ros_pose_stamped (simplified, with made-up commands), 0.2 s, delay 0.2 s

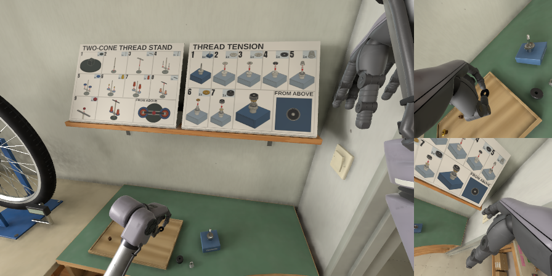R 592 -59 611, 0 0 -100, 100 0 0, 96, tips 15 -12 123, 26 105 124, 5 106 125, -16 106 122, -40 102 103. L 574 394 88, 0 0 -100, -100 -4 0, 7, tips 16 -28 108, 22 -58 110, 5 -44 68, -11 -41 61, -27 -39 54. Base. Head 25 25. Camera 243 39 688, 82 39 -43, 43 -90 0
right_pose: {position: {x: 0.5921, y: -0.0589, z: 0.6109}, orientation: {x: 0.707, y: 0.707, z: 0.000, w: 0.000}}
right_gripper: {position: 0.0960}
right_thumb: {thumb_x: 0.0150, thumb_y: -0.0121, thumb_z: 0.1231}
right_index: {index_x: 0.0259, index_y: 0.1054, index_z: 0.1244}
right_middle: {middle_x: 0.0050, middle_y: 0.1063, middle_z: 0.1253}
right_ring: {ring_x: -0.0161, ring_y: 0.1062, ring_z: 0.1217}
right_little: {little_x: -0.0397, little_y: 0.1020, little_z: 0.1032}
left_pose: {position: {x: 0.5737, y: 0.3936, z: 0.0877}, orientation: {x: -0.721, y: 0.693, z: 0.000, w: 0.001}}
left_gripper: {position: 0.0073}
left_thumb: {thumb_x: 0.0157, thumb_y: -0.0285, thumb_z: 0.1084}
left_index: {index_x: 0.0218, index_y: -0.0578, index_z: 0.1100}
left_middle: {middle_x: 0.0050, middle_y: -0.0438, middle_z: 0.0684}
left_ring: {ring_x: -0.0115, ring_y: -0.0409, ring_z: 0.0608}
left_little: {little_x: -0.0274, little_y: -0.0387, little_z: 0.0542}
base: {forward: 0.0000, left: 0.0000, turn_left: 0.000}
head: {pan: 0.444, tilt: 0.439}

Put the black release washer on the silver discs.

right_pose: {position: {x: 0.5920, y: -0.0587, z: 0.6111}, orientation: {x: 0.707, y: 0.707, z: 0.000, w: 0.000}}
left_pose: {position: {x: 0.6184, y: 0.3038, z: 0.1076}, orientation: {x: -0.611, y: 0.792, z: 0.000, w: 0.001}}
left_gripper: {position: 0.0000}
left_thumb: {thumb_x: 0.0165, thumb_y: -0.0316, thumb_z: 0.1072}
left_index: {index_x: 0.0219, index_y: -0.0543, index_z: 0.1083}
left_middle: {middle_x: 0.0050, middle_y: -0.0438, middle_z: 0.0685}
left_ring: {ring_x: -0.0113, ring_y: -0.0402, ring_z: 0.0605}
left_little: {little_x: -0.0271, little_y: -0.0382, little_z: 0.0545}
base: {forward: 0.0001, left: 0.0000, turn_left: 0.000}
